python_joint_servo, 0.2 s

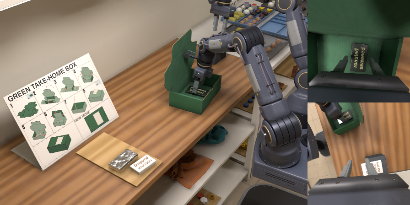R joints 3 30 -7 53 -5 96 -84, 537 -319 217, 0 21 -98, 96 -26 -6, 41. L joints -43 51 -13 79 -16 55 45, 515 -60 37, 17 1 -98, 6 -100 0, 66. Torso joints 392. Base. Camera -158 1454 1065, 43 -71 -56, -86 -51 -1
right.servo_j([0.044, 0.520, -0.120, 0.929, -0.084, 1.674, -1.462])
right.gripper.move(0.041)
left.servo_j([-0.743, 0.894, -0.228, 1.371, -0.271, 0.959, 0.789])
left.gripper.move(0.066)
torso.move(0.392)
base.move(0.000, 0.000, 0.000)

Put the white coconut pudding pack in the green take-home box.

left.servo_j([-0.758, 0.806, -0.224, 1.342, -0.265, 1.078, 0.762])
left.gripper.move(0.069)
